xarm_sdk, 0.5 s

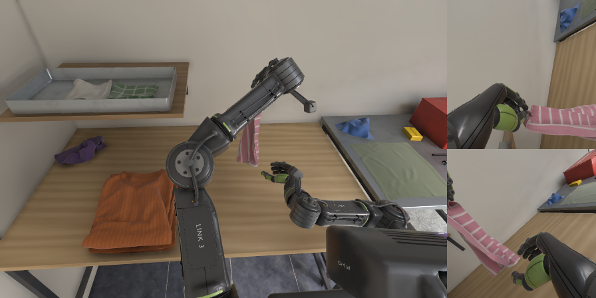R 522 28 195, 72 61 -34, 65 -76 -1, 35, tips 15 22 125, 21 72 126, 4 72 125, -13 73 122, -28 75 109. L 630 67 411, 45 41 -80, -82 55 -18, 0, tips 19 -46 122, 23 -58 126, 4 -50 123, -13 -48 122, -28 -51 109. Base. Camera -46 230 777, 76 -6 -65, -6 -100 1
right.set_servo_cartesian([521.8, 28.2, 195.2, -178.2, -70.2, 38.6])
right.set_gripper_position(312)
right.move_thumb(14.9, 21.5, 124.6)
right.move_index(21.4, 71.7, 125.7)
right.move_middle(3.6, 71.8, 125.5)
right.move_ring(-12.6, 72.7, 122.1)
right.move_little(-27.5, 74.6, 109.1)
left.set_servo_cartesian([629.8, 66.6, 411.1, -167.3, 35.2, -116.3])
left.set_gripper_position(0)
left.move_thumb(18.6, -45.5, 121.9)
left.move_index(23.4, -58.4, 126.4)
left.move_middle(4.0, -50.1, 123.4)
left.move_ring(-12.6, -48.3, 121.8)
left.move_little(-27.9, -51.0, 108.8)
base.move(0.0, 0.0, 0.0)

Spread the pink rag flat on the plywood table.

right.set_servo_cartesian([533.5, 42.3, 197.9, -178.8, -68.5, 32.5])
right.set_gripper_position(284)
right.move_thumb(14.9, 22.5, 124.6)
right.move_index(21.4, 71.0, 125.7)
right.move_middle(3.7, 71.4, 125.4)
right.move_ring(-12.6, 71.7, 121.1)
right.move_little(-27.5, 74.1, 109.1)
left.set_servo_cartesian([629.8, 66.6, 411.2, -167.3, 35.2, -116.3])
left.move_thumb(18.6, -68.5, 109.8)
left.move_index(19.7, -38.1, 118.0)
left.move_middle(4.2, -46.6, 121.1)
left.move_ring(-12.6, -48.2, 121.8)
base.move(0.1, 0.0, 0.0)
